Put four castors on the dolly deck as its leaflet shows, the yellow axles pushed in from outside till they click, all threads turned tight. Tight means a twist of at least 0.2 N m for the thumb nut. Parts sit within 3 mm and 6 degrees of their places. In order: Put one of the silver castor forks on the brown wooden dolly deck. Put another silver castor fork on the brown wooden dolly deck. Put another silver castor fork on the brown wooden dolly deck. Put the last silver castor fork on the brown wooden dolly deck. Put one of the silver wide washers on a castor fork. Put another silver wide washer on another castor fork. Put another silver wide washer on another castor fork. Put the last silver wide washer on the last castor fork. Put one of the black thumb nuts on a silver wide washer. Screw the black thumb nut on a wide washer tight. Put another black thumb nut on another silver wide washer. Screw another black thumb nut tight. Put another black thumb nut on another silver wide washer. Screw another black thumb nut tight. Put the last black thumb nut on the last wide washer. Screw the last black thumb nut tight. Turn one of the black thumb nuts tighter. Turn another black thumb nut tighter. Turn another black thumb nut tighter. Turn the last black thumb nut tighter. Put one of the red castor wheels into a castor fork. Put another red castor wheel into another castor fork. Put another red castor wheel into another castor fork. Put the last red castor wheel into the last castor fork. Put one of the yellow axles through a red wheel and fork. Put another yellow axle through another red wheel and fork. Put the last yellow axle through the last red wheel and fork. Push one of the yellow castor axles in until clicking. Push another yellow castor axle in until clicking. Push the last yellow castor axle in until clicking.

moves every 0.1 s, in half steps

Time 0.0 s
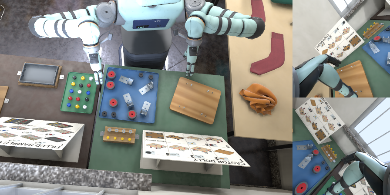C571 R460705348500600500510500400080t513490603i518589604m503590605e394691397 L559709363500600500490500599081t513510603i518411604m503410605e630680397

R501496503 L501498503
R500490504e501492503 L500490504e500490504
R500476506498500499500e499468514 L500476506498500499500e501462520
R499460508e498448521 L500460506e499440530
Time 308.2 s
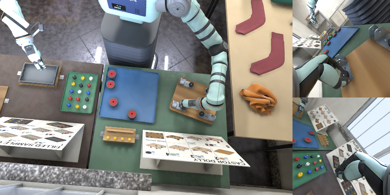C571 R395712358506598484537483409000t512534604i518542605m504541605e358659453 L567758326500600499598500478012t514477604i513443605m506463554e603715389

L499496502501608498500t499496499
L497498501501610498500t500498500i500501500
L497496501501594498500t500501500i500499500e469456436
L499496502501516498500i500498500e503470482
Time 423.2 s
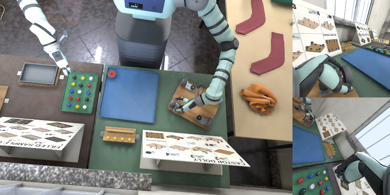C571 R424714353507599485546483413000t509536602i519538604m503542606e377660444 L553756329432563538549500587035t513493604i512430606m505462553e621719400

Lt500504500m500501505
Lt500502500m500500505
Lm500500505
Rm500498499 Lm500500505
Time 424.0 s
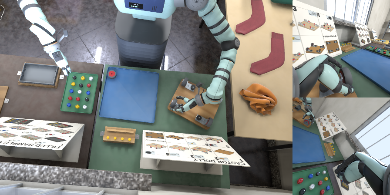C571 R424714353507599485546483413000t509536602i519538604m502542606e377660444 L553753329432563538549500587040t513496604i512425606m505463562e622718400

L500456500
L502458501
L501472503
hold
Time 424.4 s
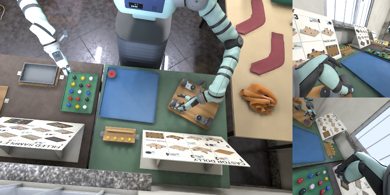C571 R423714353507599485546483413000t509536602i519538604m502542606e377660444 L553746329432563538549500587040t513496604i512425606m505463562e624715400

hold
hold
L499498502e505486493
Le517458485
Le520442478
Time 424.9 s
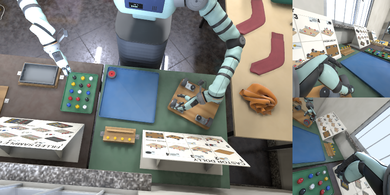C571 R424714353507599485546483413000t509536602i519538604m502542606e377660444 L553746329432563538549500587040t513496604i512425606m505463562e626710398

Le516440476
Le509442476
Le505446476
Le501452477
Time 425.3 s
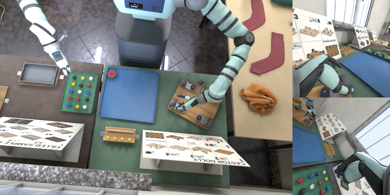C571 R424714353507599485546483413000t509536602i519538604m502542606e377660444 L553746329432563538549500587040t513496604i512425606m505463562e629697393

Le498456478
hold
hold
hold
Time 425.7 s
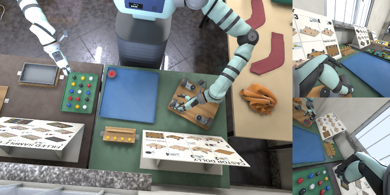C571 R423714353507599485546484413000t509536602i519538604m502542606e377660444 L553746329432563538549500587040t513496604i512425606m505463562e629691391

L486488509496512494500
L468480515491526486500e485490477
L453480520486536480500e479498472
L442484527483542478500e471500465
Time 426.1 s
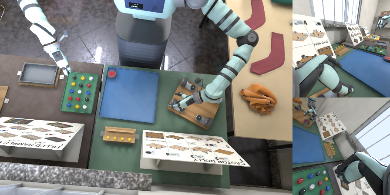C571 R424714353507599485546484413000t509536602i519538604m502542606e377660444 L547744332446571544563500578040t513496604i512425606m505463562e626690387

L439488530478546479500e465494458
L438492532476548480500
L438494532475548482500
L437494533474548485500
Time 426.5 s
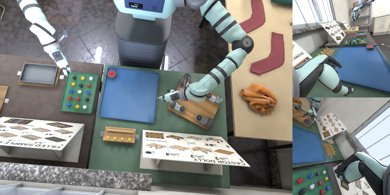C571 R423714353507599485546484413000t509536602i519538604m502542606e377660444 L534743339474586544587500550040t513496604i512425606m505463562e618689378

L437494533473548487500
L439494536472548489500
L440494537469546492500
L440496537469546496500
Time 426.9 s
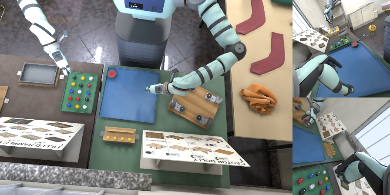C571 R423714353507599485546484413000t509536602i519538604m502542606e377660444 L521743346496596529599500515040t513496604i512425606m505463562e609689371

L441496535470548499500
L443496536470548501500
L443496536470546505500e455506478
L443496536469546507500
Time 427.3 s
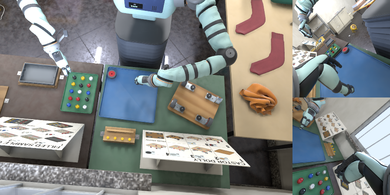C571 R423714353507599485546484413000t509536602i519538604m502542606e377660444 L508743353501600506598500478040t513496604i512425606m505463562e598690365

L445496536470548510500
L445496536471548512500
L447498537474546516500
L447498535476546518500
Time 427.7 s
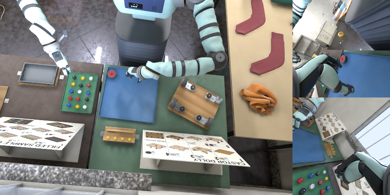C571 R423714353507599485546483413000t509536602i519538604m502542606e377660444 L495743360491598485583500444040t513496604i512425606m505463562e589694363

L448498533477548521500
L449500532478548524500
L449502532480546524500
L449506532482546525500
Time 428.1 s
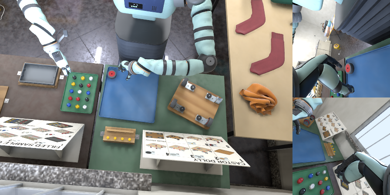C571 R423714353507599485546483413000t509536602i519538604m502542606e377660444 L482744367467592477557500418040t513496604i512425606m505463562e580702363

L452516529485546526500
L457524526487544527500
L466526521490538526500
L476528516494532521500
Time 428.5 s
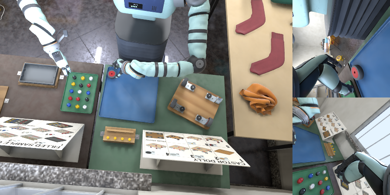C571 R423714353507599485546483413000t509536602i519538604m502542606e377660444 L471749373443581484527500404040t513496604i512425606m505463562e572713367

L482528512495520513500
L483524511498508506500
L491514507
hold
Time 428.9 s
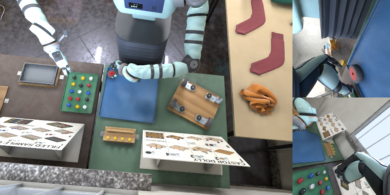C571 R423714353507599485546483413000t509536602i519538604m502542606e377660444 L467754375437577489518500402040t513496604i512425606m505463562e568717370

hold
hold
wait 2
L504496501
hold
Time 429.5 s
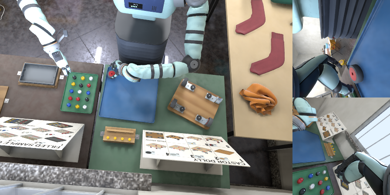C571 R423714353507599485546483413000t509536602i519538604m502542606e377660444 L467754375437577489518500402040t513496604i512425606m505463562e568717370

hold
hold
L503510499
L501524496
L501526498
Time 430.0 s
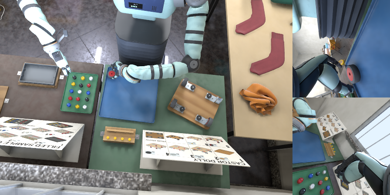C571 R423714353507599485546483413000t509536602i519538604m502542606e377660444 L468757374437577489518500402040t513496604i512425606m505463562e568719371

L502524501
L501520503
L502514501
hold
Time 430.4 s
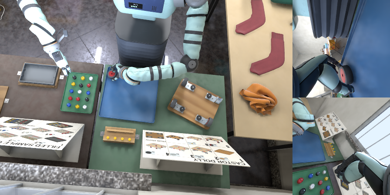C571 R423714353507599485546483413000t509536602i519538604m502542606e377660444 L467762374437577489518500402040t513496604i512425606m505463562e567721373

hold
L501498503t500497500i500502500
Lt500495500i500504500
Lt500495500
Lt500496500i500504500
